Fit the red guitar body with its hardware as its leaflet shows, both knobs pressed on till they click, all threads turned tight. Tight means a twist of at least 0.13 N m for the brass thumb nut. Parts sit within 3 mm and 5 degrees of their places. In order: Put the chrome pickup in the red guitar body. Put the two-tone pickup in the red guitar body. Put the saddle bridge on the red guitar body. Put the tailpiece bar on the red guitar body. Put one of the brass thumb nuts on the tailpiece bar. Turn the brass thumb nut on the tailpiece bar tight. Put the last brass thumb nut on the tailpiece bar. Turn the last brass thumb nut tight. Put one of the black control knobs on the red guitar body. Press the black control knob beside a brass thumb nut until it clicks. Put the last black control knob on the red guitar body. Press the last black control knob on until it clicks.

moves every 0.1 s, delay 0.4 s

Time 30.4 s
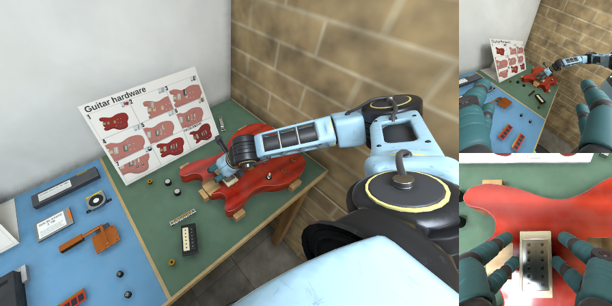C549 R494649359471588538579500561057t519463631i519537631m481529630r481471630e578567326 L381576233552514584582463456112t519566631i519434631m481434631r481566631e417593152 E462549

Rm500505501
Rm500506500
Rm500506500
Rm500505500
Rm500504500
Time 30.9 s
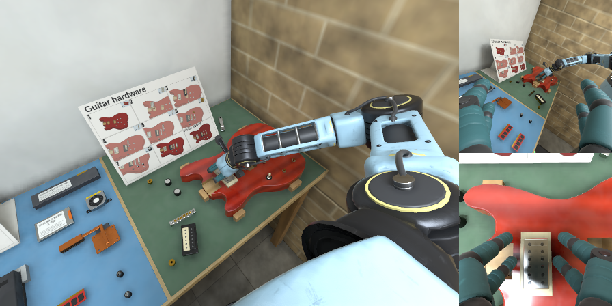C549 R494649359471588538579500561057t519463631i519537631m481533631r481465631e578567326 L382576233552514584582463456112t519566631i519434631m481434631r481566631e417593152 E462549

hold
Rm500503501
hold
Rm500501501
R502501500
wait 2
Rm500501500
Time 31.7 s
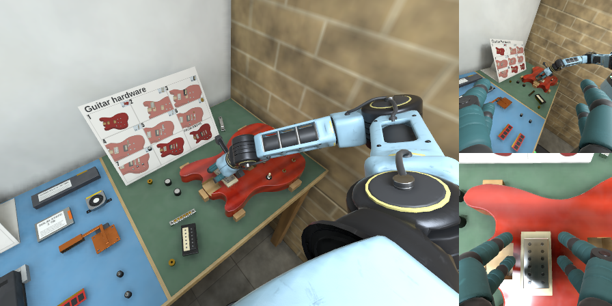C549 R494649359471588538579500561057t519463631i519537631m481538631r481464631e578567326 L381576233552514584582463456112t519566631i519434631m481434631r481566631e417593153 E462549

hold
R501501500m500500499
hold
R501494500t500488500i500512500m500513499r500488500
R501482499t500480500i500520500m500525499r500479500
R495474489501496498500e503490501
R485476471502488495500m500512500e494493505
R474483453504478491500m500501500r500495499
R468489441507471489500
R466492437509465489500
R466493437508462491500
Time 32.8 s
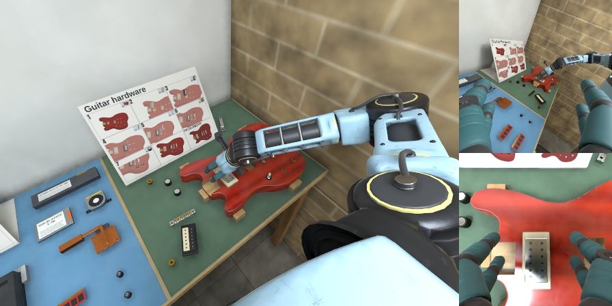C549 R492643356471588537577498564094t519444631i519555631m481560630r481445632e578565326 L381576233552514584582463456112t519566631i519434631m481434631r481566631e417593152 E462549

R467494439506460493500
R469496441503460494500
R472499446498463497500
R475500453492467500500
R479502461487472503500
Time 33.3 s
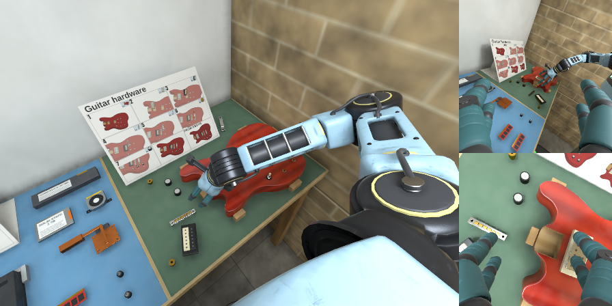C549 R479639332467589532539481590097t519443631i519557631m481557631r481443631e569568330 L382576233552514584582463456112t519566631i519434631m481434631r481566631e417593152 E462549

R483503467484476504500e492496503
R486505472486481504500
R487506476489485504500
R490505482493490504500
R494503488
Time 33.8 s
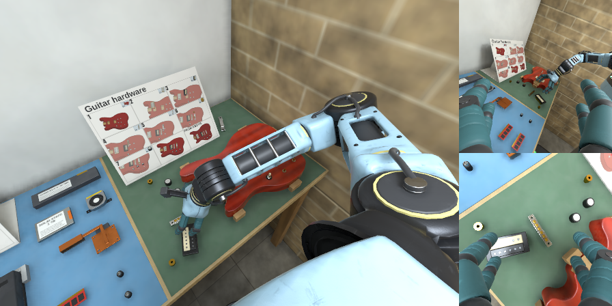C549 R469640313459591507495490599097t519443631i519557631m481557631r481443631e562570332 L382576233552514584582463456112t519566631i519434631m481434631r481566631e417593152 E462549

hold
hold
R502500500499500500500
hold
hold
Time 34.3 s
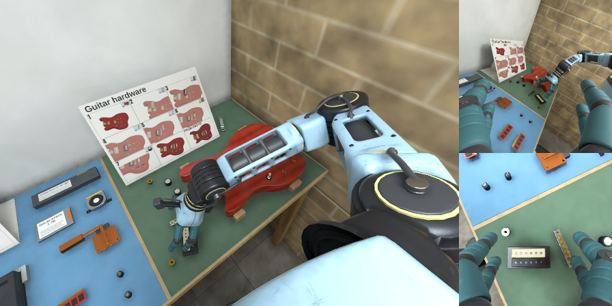C549 R464641306455589492481499598097t519443631i519557631m481557631r481443631e559570333 L382576233552514584582463456112t519566631i519434631m481434631r481566631e417593152 E462549

R501500500
R501501499
R503508496
R505516493
R506525491
R506531492
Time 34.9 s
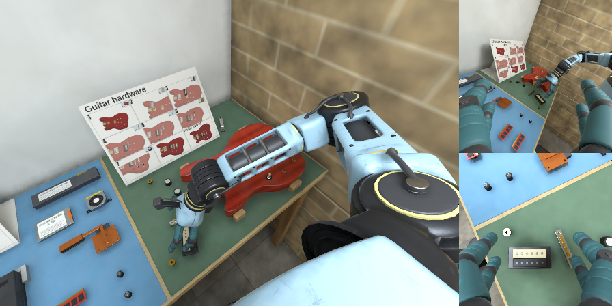C549 R465641306455589491481500598097t519443631i519557631m481557631r481443631e559570333 L382576233552514584582463456112t519566631i519434631m481434631r481566631e417593152 E462549

R505531495500499500500
R503528498
R502521499
R501515499
hold
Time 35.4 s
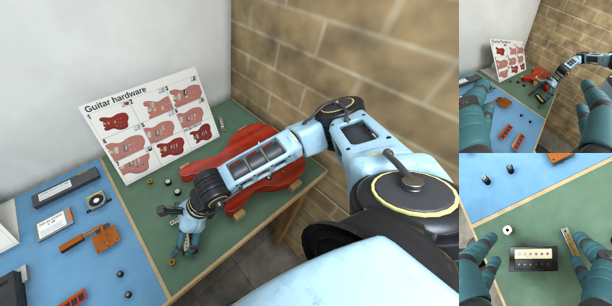C549 R466650304455589491481500598097t519443631i519557631m481557631r481443631e558575332 L382576233552514584582463456112t519566631i519434631m481434631r481566631e417593152 E462549

hold
R502501500
hold
hold
hold
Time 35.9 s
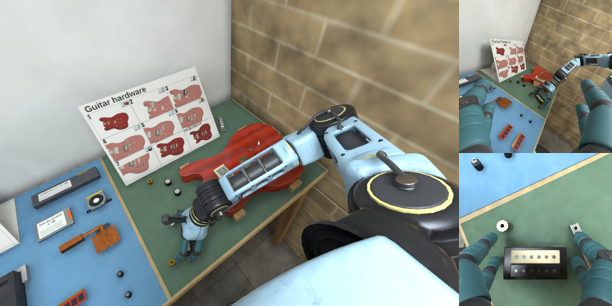C549 R466657303456589491480500598097t519443631i519557631m481557631r481443631e557577331 L382576233552514584582463456112t519566631i519434631m481434631r481566631e417593152 E462549

Rt500506500i500494500m500494500r500506500
Rt500510500r500511500
Rt500505500m500494500r500505500
Rt500505500i500494500m500494500r500505500
Rt500501500i500498500m500498500r500502500
Rt500508500i500488501m500487501r500513501
Rt500517500i500474500m500472500r500528499
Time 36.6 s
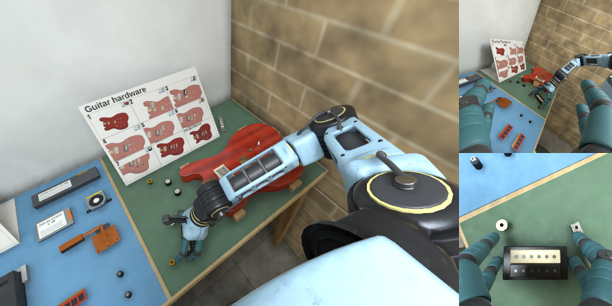C549 R466657303456589491480500598086t519450631i519552631m481553631r481449631e557577331 L382576233552514584582463456112t519566631i519434631m481434631r481566631e417593152 E462549

Rt500523498i500465496m500462497r500539496
Rt500495500i500505499m500496500r500503500
Ri500517500m500496500r500503500
Rm500495500r500504500
Rm500493500r500506500
Rm500492500r500507500
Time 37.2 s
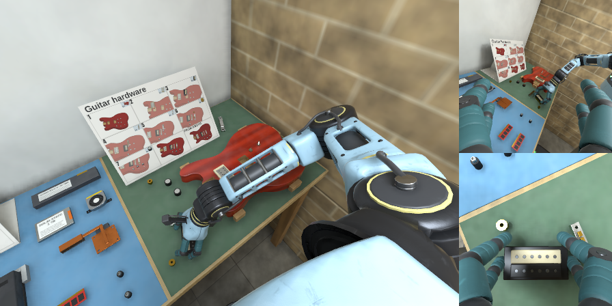C549 R466657303456589491480500598039t519470630i519525630m481550631r481451631e557577331 L382576233552514584582463456112t519566631i519434631m481434631r481566631e417593152 E462549

Rm500491501
Rm500491501r500508501
R501493499m500490501r500509501
R501480499r500510501
R504468504500506498500m500489501r500511501
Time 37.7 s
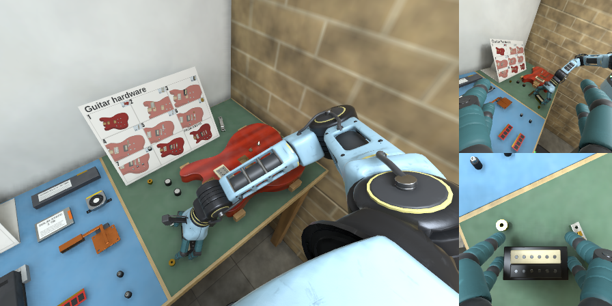C549 R466657303456589491480500598076t519454631i519546631m481550630r481449630e557577331 L382576233552514584582463456112t519566631i519434631m481434631r481566631e417593152 E462549

R511459513500515495500m500488501r500512501
R518461522501525493500r500513501
R524468530504532493500m500487501e516483501
R528477533506538495500r500514501
R529483536508541498500m500486501r500515501
R530487537506544502500m500485501
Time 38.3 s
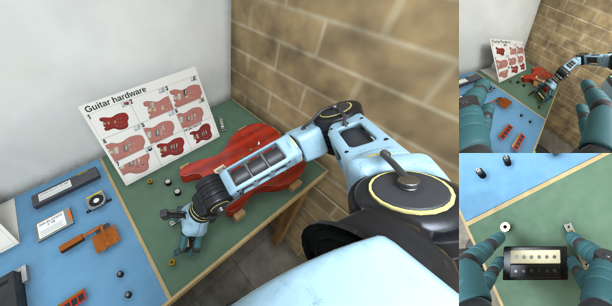C549 R468648305457590495488500599076t519453631i519546631m481550631r481449631e561573331 L382576233552514584582463456112t519566631i519434631m481434631r481566631e417593152 E462549

R532489539503547506500m500484500r500516500
R533491542499550509500r500517500
R535493544495553511500m500483500
R536495546492554512500m500482500r500518500
R536496547490555514500
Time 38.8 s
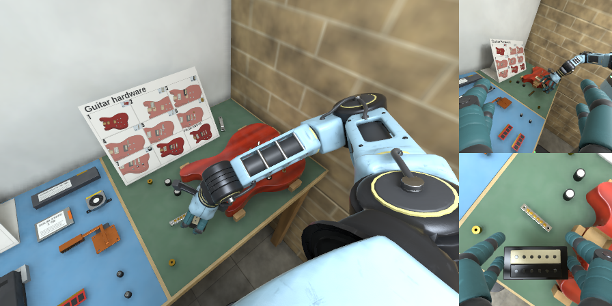C549 R479639319465591521540494592077t519453631i519546631m481550631r481450631e569569330 L382576233552514584582463456112t519566631i519434631m481434631r481566631e417593152 E462549

R536498546490554515500m500481500r500519500
R536499546491554515500m500480500r500520500
R535500545491553512500
R533501543491550506500m500479500r500521500
R530501540490546500500
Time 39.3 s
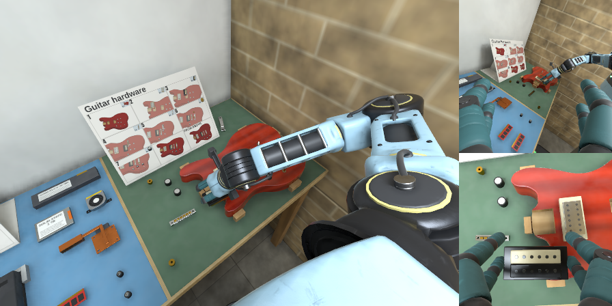C549 R492637338473589536591511541077t519453631i519546631m481550631r481450631e581565324 L381576233552514584582463456112t519566631i519434631m481434631r481566631e417593152 E462549

R526502536491541493500m500478499r500522499e483504511
R523502533492538488500m500477499r500523499e474505516
R521503531494535484500e467509518
R520503529497532483500m500476499r500524499
R519504527500528483500m500475499
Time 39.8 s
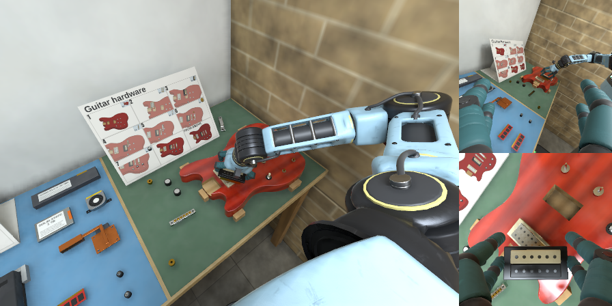C549 R506638356490592538593522471077t519453631i519546631m481550631r481450631e582564324 L381576233552514584582463456112t519566631i519434631m481434631r481566631e417593152 E462549

R518505525502524486500r500525499
R517506523504520489500m500474499
R514505517504514493500m500473499r500526499
R509503510m500473498r500526498
Rm500472498r500527498
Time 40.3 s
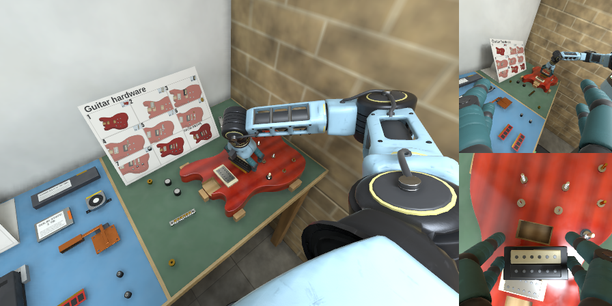C549 R515639368524593529572503431077t519453631i519546631m481550631r481451631e571567329 L382576233552514584582463456112t519566631i519434631m481434631r481566631e417593152 E462549

hold
Rm500471498r500528498
hold
Rm500470498r500529498
Rm500470497r500530498
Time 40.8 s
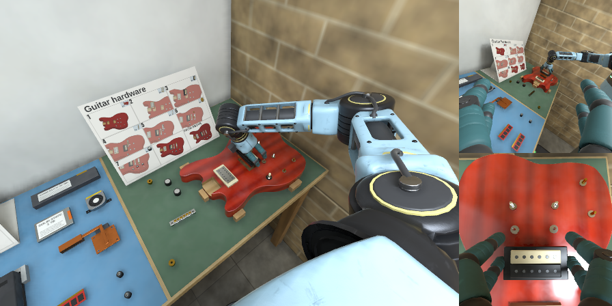C549 R519641373536589527561500420077t519453631i519546631m481550631r481451631e567569330 L382576233552514584582463456112t519566631i519434631m481434631r481566631e417593152 E462549

Rm500469497
R500498499m500468497
Rr500531497
Rm500467497r500532497
hold
Rm500466496r500533497
hold
R501500499m500465496r500534497
R501501500499500503500r500534496
R502503501497500505500r500535496
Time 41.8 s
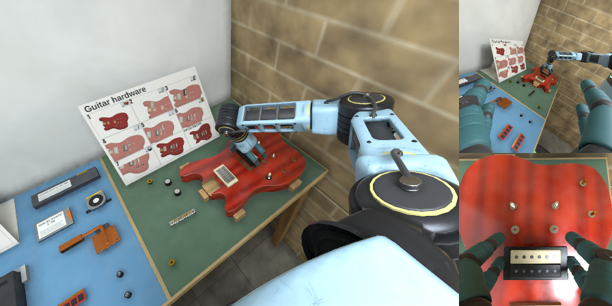C549 R519641373536589528561500421077t519453631i519546631m481549631r481451631e567569330 L382576233552514584582463456112t519566631i519434631m481434631r481566631e417593152 E462549

R503505501495500507500m500464496
R503506502493500508500m500463495r500536496
R503506502493499509500
R503506502494499509500r500537495
R502506501m500462495
R502506500r500538495
R501506499m500461495
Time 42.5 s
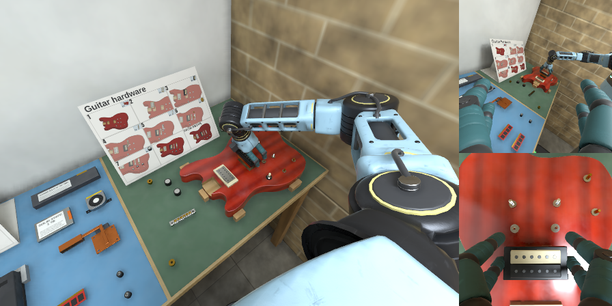C549 R519643374529593523561500421077t519453631i519546631m481549631r481451631e569568330 L382576233552514584582463456112t519566631i519434631m481434631r481566631e417593152 E462549

R501506499m500461495r500539495
R502505500m500460494r500539494
R503503501r500540494
R502501500501500499500
R501501499502500498500m500459494
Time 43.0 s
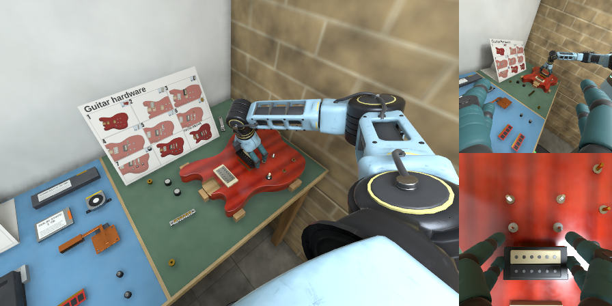C549 R520646374523595519562501421077t519453631i519546631m481549631r481451631e571568329 L382575233552514584582463456112t519566631i519434631m481434631r481566631e417593152 E462549

R499502498504500495500r500541494
R498504497505500493500
R497505497507500491500m500458494
R496505496508500490500r500542494
hold
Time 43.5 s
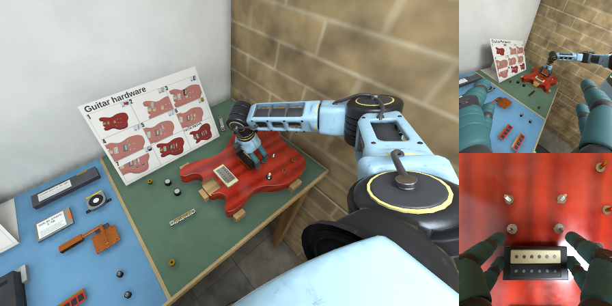C549 R520647375524595520562501421077t519453631i519546631m481549631r481451631e570569329 L382576233552514584582463456112t519566631i519434631m481434631r481566631e417593152 E462549

Rm500457494
Rm500457493r500543493
hold
Rm500456493
Rr500544493
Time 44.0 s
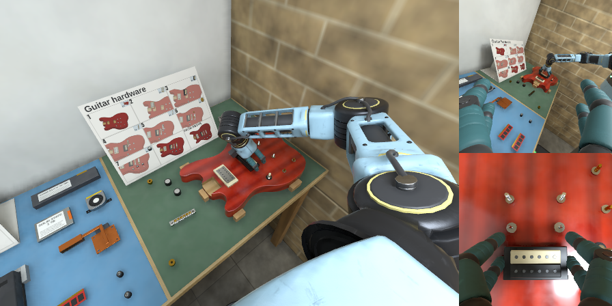C549 R519649374535590528561500421077t519453631i519546631m481549631r481451631e566572330 L382576233552514584582463456112t519566631i519434631m481434631r481566631e417593152 E462549

Rt500488500i500513500m500467501r500533501
Rm500469502r500531502
Rm500470502r500530502
Rm500472501r500528501
R501501500501500500500m500474501r500526501
Rt500499500m500476501r500524501
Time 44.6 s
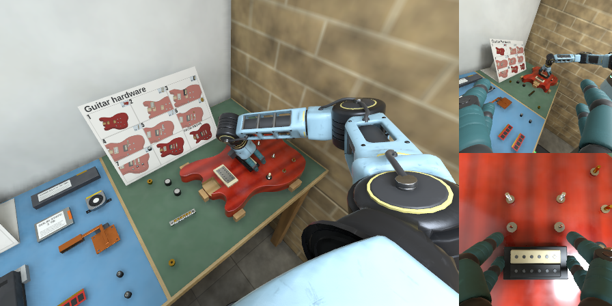C549 R519648374535589528561500421093t519445632i519554632m481549633r481450633e565572330 L382576233552514584582463456112t519566631i519434631m481434631r481566631e417593152 E462549

Rm500478501r500523501
Rm500480501r500521501
Rm500481501r500519501
Rm500483501r500517501
Rm500485501r500515501
Rm500487501r500513501
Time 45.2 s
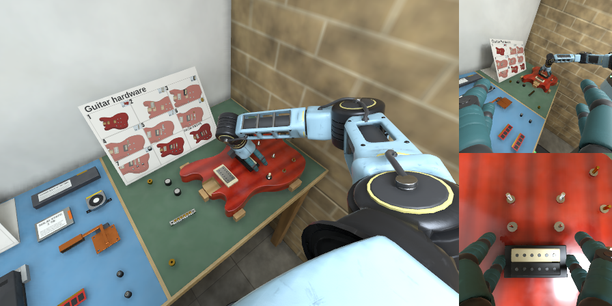C549 R519648374536589528561500421102t519441631i519559632m481550634r481450634e565572331 L382576233552514584582463456112t519566631i519434631m481434631r481566631e417593152 E462549

R501500500500500500500m500489501r500511500
Rm500490501r500509500
Rm500492500r500508500
Rm500494500r500506500
Rt500497500i500503500m500498501r500501501
Rm500500501r500499501
Rm500502500r500497500
Rm500504500r500495500
Rm500505499r500493499
Rm500508498r500492498
Rm500507498r500493498
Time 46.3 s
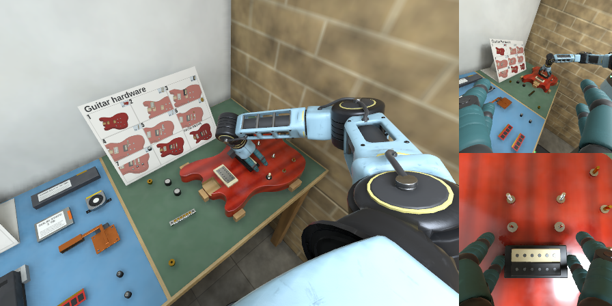C549 R519648374536589528561500421107t519438631i519562631m481552634r481448634e565572331 L382576233552514584582463456112t519566631i519434631m481434631r481566631e417593152 E462549

hold
Rm500503499
hold
hold
R500489498t500509500i500491500m500492500r500508500
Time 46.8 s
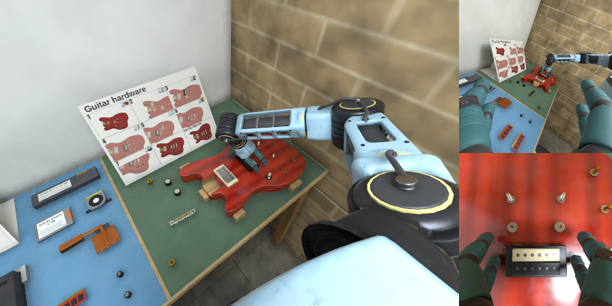C549 R519648374536589528561500421108t519438631i519562631m481560632r481440632e565572330 L382576233552514584582463456112t519566631i519434631m481434631r481566631e417593152 E462549

R498479495500500502500t500512500i500489500m500489500r500511500
R489477486502499509500t500511500i500489500m500489500
R479482478503498517500t500511499i500490499m500490499r500510499
R474490472506497525500t500511499i500490499m500490499r500510499
R474494472507496529500t500512500i500489500m500489500r500510500
R475496472508496532500t500513500i500488500m500488500r500511500
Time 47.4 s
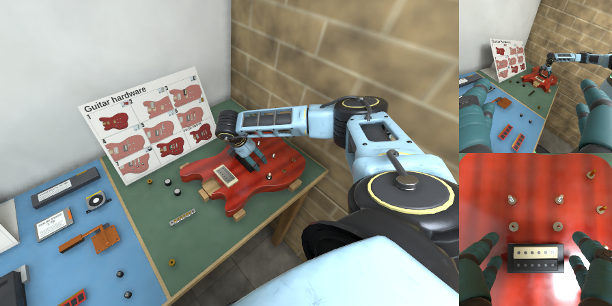C549 R518644372533590529562502421088t519448631i519553632m481552632r481447632e567570330 L382576233552514584582463456112t519566631i519434631m481434631r481566631e417593152 E462549

R473496470507496532500t500513500i500488500m500488500r500512500
R465496463505497530500t500512500i500488500m500488500r500511500
R456495456501498525500t500512500i500488500m500488500r500512500
R447495449497500520500t500505500i500488500m500488500r500512500
R441496445493501515500t500505500i500495500m500495500r500507500e473519510
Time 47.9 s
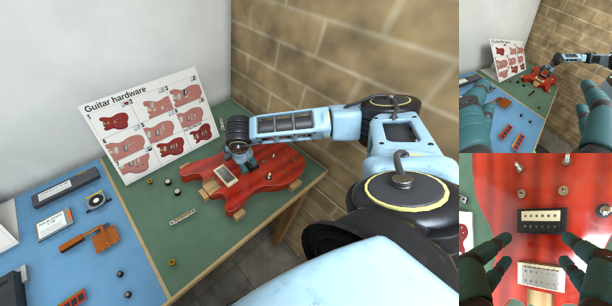C549 R506641362498592539559533426055t519466631i519537631m481537631r481461631e579566325 L382576233552514584582463456112t519566631i519434631m481434631r481566631e417593152 E462549

R441497446489502507500t500502500i500494500m500495500r500506500
R445498449485502500500t500503500i500495499m500495499r500505499
R452499457481502490500t500509498i500486496m500486496r500514496
R459500464478502484500t500500501i500499500m500499500r500502500
R464501469478502481500t500498501
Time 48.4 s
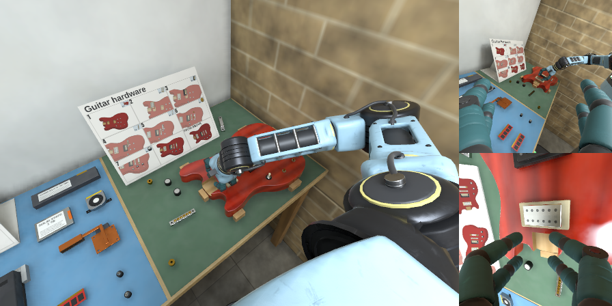C549 R485639343474589536548545425031t519477631i519525631m481525631r481475631e574572327 L381576234552514584582463456112t519566631i519434631m481434631r481566631e417593152 E462549

R468502472480502482500
R472504474484501487500t500498500
R477505478489501492500
R485504485494501496500
R493502492
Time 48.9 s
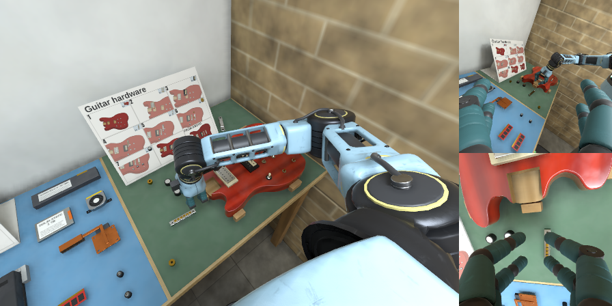C549 R468640328492599510550513415026t519479632i519521631m481521631r481479631e549579331 L382576233552514584582463456112t519566631i519434631m481434631r481566631e417593152 E462549

R499501497499500500500
R501500499
hold
hold
hold
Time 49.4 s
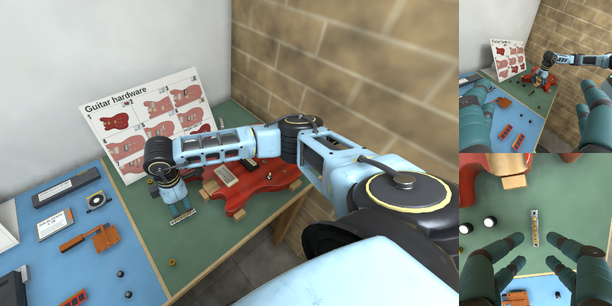C549 R462642322500600500550500413027t519478631i519522631m481522631r481479631e538582330 L382576233552514584582463456112t519566631i519434631m481434631r481566631e417593152 E462549

hold
R502500501
R503500501
hold
R502500500
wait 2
R501508500500499500500
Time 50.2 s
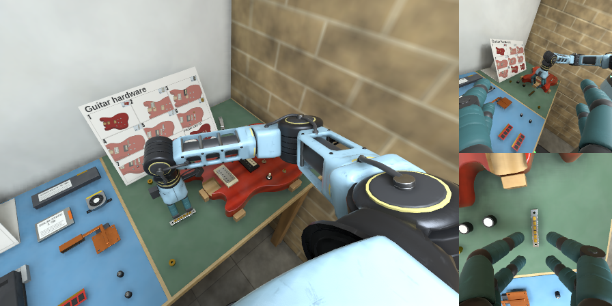C549 R462642322500600500550500414027t519478631i519522631m481522631r481479631e539582330 L382576233552514584582463456112t519566631i519434631m481434631r481566631e417593152 E462549

R501516500
R501525500500498500500
R501530500500497500500
R501533500
R501533500500498500500
R502530499
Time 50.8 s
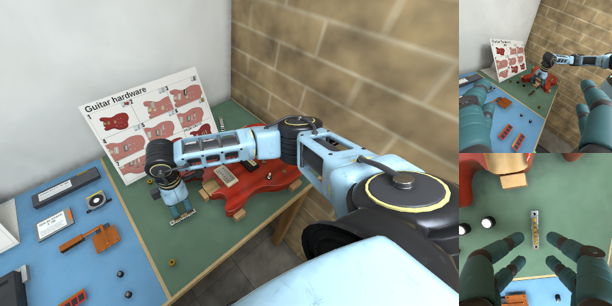C549 R462646322500600500551500414027t519478631i519522631m481522631r481479631e538583329 L382576233552514584582463456112t519566631i519434631m481434631r481566631e417593152 E462549

R502525500
R502519499
R502514500
hold
hold
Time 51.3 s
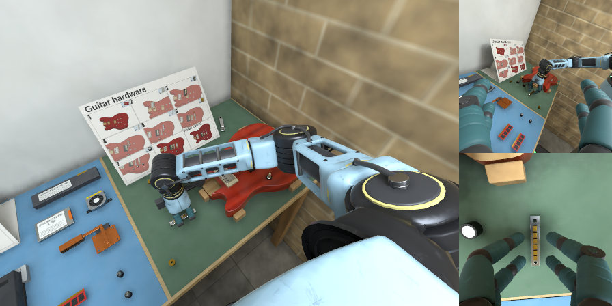C549 R462659322501600500553500415027t519478631i519522631m481522631r481479631e537587327 L382576233552514584582463456112t519566631i519434631m481434631r481566631e417593152 E462549

Rr500499500
hold
hold
Rt500505500i500495500m500495500r500505500
hold
Rt500505500
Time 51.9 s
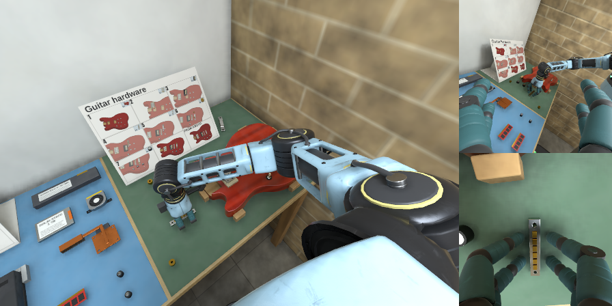C549 R462662323500600500553500415027t519478631i519522631m481522631r481479631e536588326 L382576233552514584582463456112t519566631i519434631m481434631r481566631e417593152 E462549

Rt500506500i500495500m500494500r500505500
R501501500t500505500i500495500r500505500
Rt500506500i500495500m500494500r500505500
Rt500506500i500495500m500493499r500505500
Rt500501500i500499500m500493499r500505500
Ri500500499m500492499r500503500
Rt500503499i500496499m500497499r500502499
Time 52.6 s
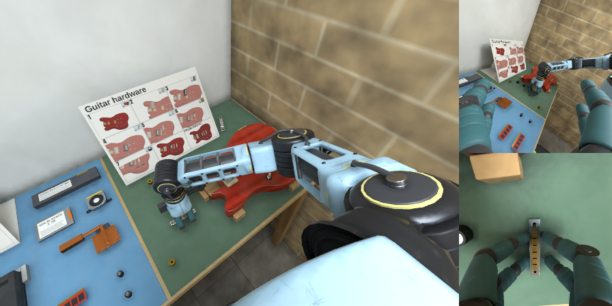C549 R462662322500600500554500416012t519486631i519515631m481520632r481486631e536588326 L382576233552514584582463456112t519566631i519434631m481434631r481566631e417593153 E462549

Rt500507498i500490497m500493497r500506497
Rt500510496i500485495m500488495r500511495
Rt500511495i500484493m500486494r500514494
Rt500510496i500484494
hold
hold
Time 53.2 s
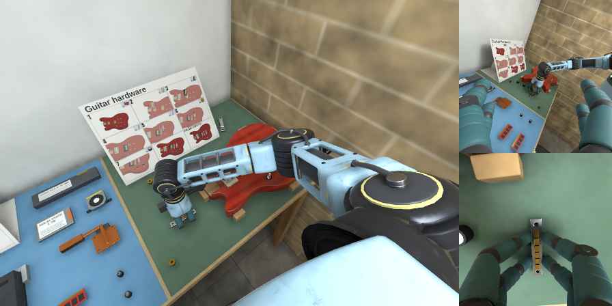C549 R462662323500600500553500415010t519489631i519515632m481515631r481489631e536588326 L382576233552514584582463456112t519566631i519434631m481434631r481566631e417593153 E462549

R501487500
R503474501501501501500
R511460508503506505500
R521457516506512509500
R530463523511517515500e555480510
R535472526514519520500
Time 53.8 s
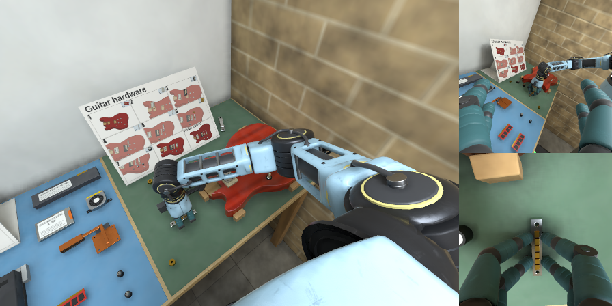C549 R462660322501600500553500415009t519489631i519514632m481515631r481490631e537587327 L382576233552514584582463456112t519566631i519434631m481434631r481566631e417593152 E462549

R538480528517521523500
R540484529516523523500
R544486534513528519500
R548488540508532516500
R553491545503537512500
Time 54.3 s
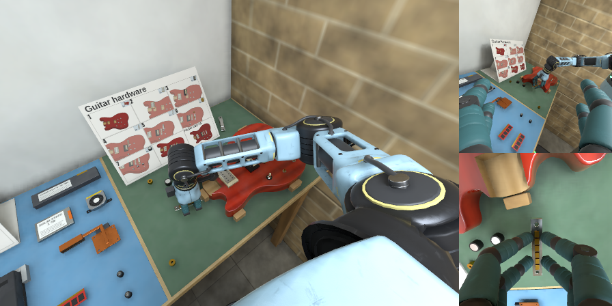C549 R471646330485598514536519408008t519489631i519514632m481515631r481490631e557580329 L382575233552514584582463456112t519566631i519434631m481434631r481566631e417593152 E462549

R556493549499539510500
R557495550497540508500
R557497550495540507500
R553499547489537502500
R549500544482533499500
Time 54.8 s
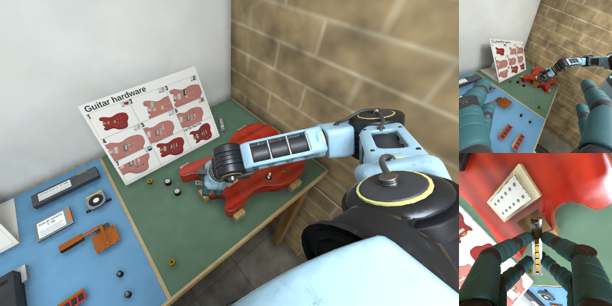C549 R488641346473589537489535407008t519489631i519514632m481515631r481490631e579572324 L381575233552514584582463456112t519566631i519434631m481434631r481566631e417593152 E462549

R542501540476528496500
R537502536473524495500e488499509
R533503532473520495500
R531503529476517495500
R528505525482514497500
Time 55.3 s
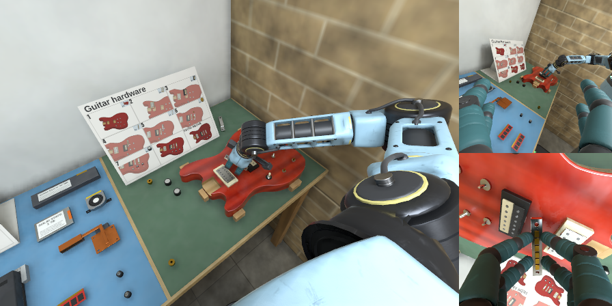C549 R510641365488593534442522421008t519489631i519514632m481515631r481490631e585565322 L381575233552514584582463456112t519566631i519434631m481434631r481566631e416593152 E462549

R524506521488512498500
R517505513
R510502507498504499500
hold
hold
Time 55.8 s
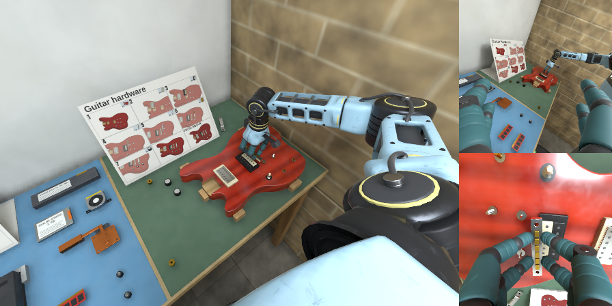C549 R523643376499600503424501435008t519489631i519514632m481515631r481490631e578567325 L382575233552514584582463456112t519566631i519434631m481434631r481566631e417593152 E462549

hold
hold
hold
hold
R500499499
hold
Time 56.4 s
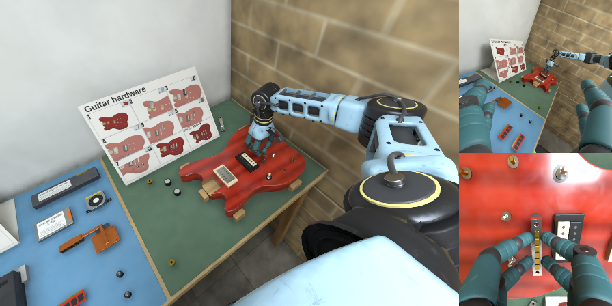C549 R526644379500600500421500439008t519489631i519514632m481515631r481490631e577568326 L382575233552514584582463456112t519566631i519434631m481434631r481566631e417593152 E462549

hold
R500502499500501500500
R501504499
R501506499
R501507499500501500500
R501507499
R501507499
R501507499
R501507499
